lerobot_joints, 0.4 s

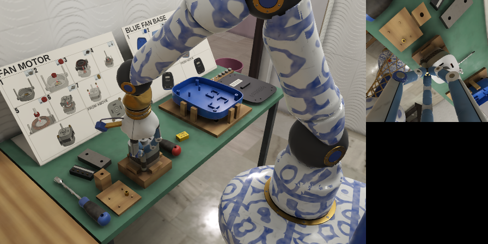R joints -45 22 -36 120 0 38 91, 461 38 120, 12 -20 -97, 16 -96 22, 5, tips 0 -10 146, 10 6 147, -8 6 146. Torso joints 513. Base. Camera 81 585 682, 35 -73 -58, -90 -44 1
{"j1.pos": -44.7, "j2.pos": 21.8, "j3.pos": -36.4, "j4.pos": 120.1, "j5.pos": 0.3, "j6.pos": 37.6, "j7.pos": 90.9, "grip.pos": 3, "thumb_x.pos": 0.0, "thumb_y.pos": -9.7, "thumb_z.pos": 146.0, "index_x.pos": 9.7, "index_y.pos": 5.5, "index_z.pos": 147.4, "middle_x.pos": -8.3, "middle_y.pos": 5.8, "middle_z.pos": 146.0, "t1.pos": 512.9, "forward.pos": 0.0, "left.pos": 0.0, "turn_left.pos": 0.0}

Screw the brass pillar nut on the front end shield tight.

{"j1.pos": -53.8, "j2.pos": 25.1, "j3.pos": -47.8, "j4.pos": 120.1, "j5.pos": 9.4, "j6.pos": 38.0, "j7.pos": 129.3, "grip.pos": 0, "thumb_x.pos": 0.0, "thumb_y.pos": -4.9, "thumb_z.pos": 143.6, "index_x.pos": 1.8, "index_y.pos": 1.3, "index_z.pos": 142.9, "middle_x.pos": -1.5, "middle_y.pos": 1.2, "middle_z.pos": 141.7, "t1.pos": 513.0, "forward.pos": -0.1, "left.pos": 0.0, "turn_left.pos": 0.0}
